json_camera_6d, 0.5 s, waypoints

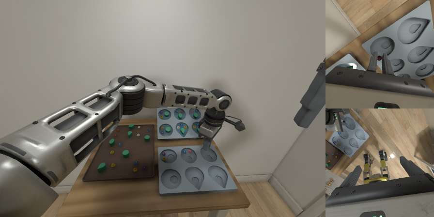R 258 26 152, 0 87 49, 90 22 -39, 110. L 183 155 505, 0 87 49, -67 36 -65, 14. Base. Camera 431, 0 -87 -49
{"right": {"position": [0.258, 0.026, 0.152], "rotation": [0.443, -0.438, 0.782, 0.897, 0.216, -0.387], "gripper": 0.110}, "left": {"position": [0.183, 0.155, 0.505], "rotation": [0.744, 0.328, -0.583, -0.668, 0.359, -0.651], "gripper": 0.014}, "base": [0.000, 0.000, 0.000]}

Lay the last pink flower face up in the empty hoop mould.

{"right": {"position": [0.258, 0.026, 0.152], "rotation": [0.443, -0.438, 0.782, 0.896, 0.217, -0.387], "gripper": 0.110}, "left": {"position": [0.182, 0.166, 0.512], "rotation": [0.745, 0.326, -0.582, -0.667, 0.363, -0.651], "gripper": 0.013}, "base": [0.000, 0.000, 0.000]}
